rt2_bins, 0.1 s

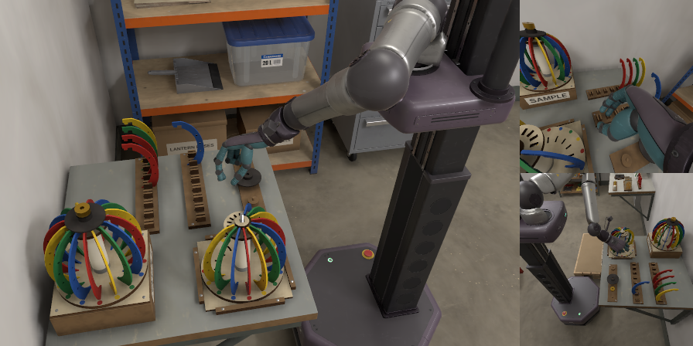R 489 43 170, 36 35 -86, 79 -61 8, 18, tips 16 31 124, 24 63 126, 7 64 126, -9 39 64, -21 39 57. Base. Camera 593 923 991, -15 -72 -67, -98 19 1

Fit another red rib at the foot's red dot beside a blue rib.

0 143 114 129 129 129 104 208 128 128 128 128 128 128 128 128 127 128 128 128 128 128 129 128 128 128
